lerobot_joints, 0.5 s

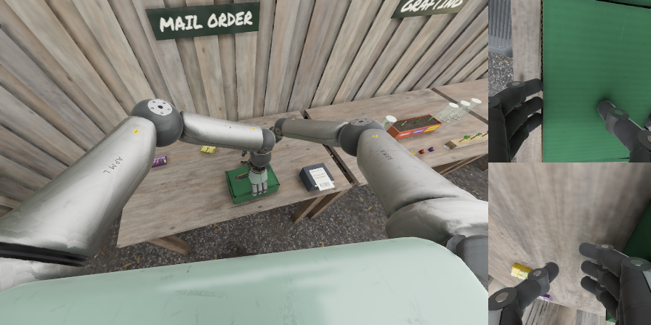R joints 73 22 -110 58 -32 20 -63, 654 -69 57, 12 54 -83, -94 -20 -26, 25, tips 0 -22 145, 23 20 146, 0 21 146, -23 20 147. L joints 87 -10 -119 77 -63 -1 10, 475 -95 97, 6 2 -100, 98 21 7, 64, tips 0 43 145, 23 -39 146, 0 -39 147, -23 -39 147. Torso joints 908. Base. Head -6 55. Camera 128 -9 774, 57 -6 -82, -10 -99 0
{"right_j1.pos": 72.8, "right_j2.pos": 22.3, "right_j3.pos": -109.7, "right_j4.pos": 57.5, "right_j5.pos": -32.3, "right_j6.pos": 20.4, "right_j7.pos": -63.2, "right_grip.pos": 20, "right_thumb_x.pos": 0.0, "right_thumb_y.pos": -21.7, "right_thumb_z.pos": 144.7, "right_index_x.pos": 23.0, "right_index_y.pos": 19.7, "right_index_z.pos": 146.3, "right_middle_x.pos": 0.0, "right_middle_y.pos": 21.1, "right_middle_z.pos": 146.4, "right_ring_x.pos": -23.0, "right_ring_y.pos": 19.7, "right_ring_z.pos": 146.9, "left_j1.pos": 86.8, "left_j2.pos": -10.3, "left_j3.pos": -118.7, "left_j4.pos": 76.5, "left_j5.pos": -62.6, "left_j6.pos": -0.7, "left_j7.pos": 10.3, "left_grip.pos": 51, "left_thumb_x.pos": 0.0, "left_thumb_y.pos": 42.8, "left_thumb_z.pos": 144.8, "left_index_x.pos": 23.0, "left_index_y.pos": -38.6, "left_index_z.pos": 146.4, "left_middle_x.pos": 0.0, "left_middle_y.pos": -38.7, "left_middle_z.pos": 146.9, "left_ring_x.pos": -23.0, "left_ring_y.pos": -38.9, "left_ring_z.pos": 147.0, "t1.pos": 908.3, "forward.pos": 0.0, "left.pos": 0.0, "turn_left.pos": 0.0, "pan.pos": -5.9, "tilt.pos": 54.9}

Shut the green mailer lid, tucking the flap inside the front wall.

{"right_j1.pos": 72.8, "right_j2.pos": 22.2, "right_j3.pos": -109.7, "right_j4.pos": 57.2, "right_j5.pos": -32.2, "right_j6.pos": 20.6, "right_j7.pos": -63.3, "right_grip.pos": 21, "right_thumb_x.pos": 0.0, "right_thumb_y.pos": -21.8, "right_thumb_z.pos": 144.7, "right_index_x.pos": 23.0, "right_index_y.pos": 20.3, "right_index_z.pos": 146.3, "right_middle_x.pos": 0.0, "right_middle_y.pos": 22.1, "right_middle_z.pos": 146.9, "right_ring_x.pos": -23.0, "right_ring_y.pos": 20.5, "right_ring_z.pos": 146.2, "left_j1.pos": 84.0, "left_j2.pos": -10.0, "left_j3.pos": -117.9, "left_j4.pos": 68.8, "left_j5.pos": -62.3, "left_j6.pos": 10.7, "left_j7.pos": 2.9, "left_grip.pos": 61, "left_thumb_x.pos": 0.0, "left_thumb_y.pos": 49.6, "left_thumb_z.pos": 144.9, "left_index_x.pos": 23.0, "left_index_y.pos": -45.4, "left_index_z.pos": 146.4, "left_middle_x.pos": 0.0, "left_middle_y.pos": -45.5, "left_middle_z.pos": 146.8, "left_ring_x.pos": -23.0, "left_ring_y.pos": -45.4, "left_ring_z.pos": 146.9, "t1.pos": 907.8, "forward.pos": 0.0, "left.pos": -0.1, "turn_left.pos": 0.0, "pan.pos": -5.9, "tilt.pos": 54.8}
